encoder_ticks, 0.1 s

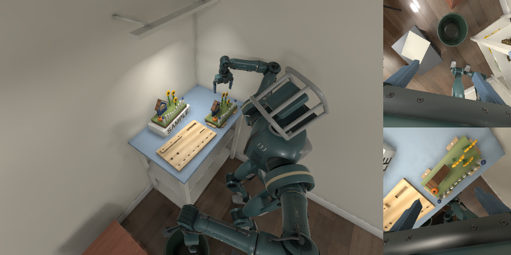R joints 67 128 -53 116 -69 100 -112, 181 -530 267, 0 -1 -100, -96 -29 0, 110. L joints -38 129 37 96 119 -80 28, 459 341 239, 0 0 -100, 0 -100 0, 110. Torso joints 410. Base. Camera 427 508 1060, 0 -66 -75, -100 7 -6
2811,3508,1446,3372,1261,3182,772,110,1620,3515,2470,3138,3406,1133,2362,110,410,0,0,2048

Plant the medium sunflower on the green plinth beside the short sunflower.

2784,3499,1487,3391,1283,3181,718,110,1620,3515,2469,3138,3406,1133,2361,110,411,0,0,2048
